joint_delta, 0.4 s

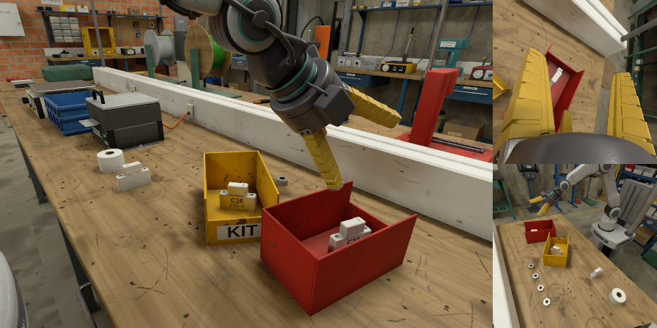R joints 20 25 101 8 120, 610 -198 1104, 68 -25 -69, 40 -67 63, 101. Torso joints 512. Camera 220 -390 1260, 61 67 -42, 74 -67 1

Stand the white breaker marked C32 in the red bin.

done
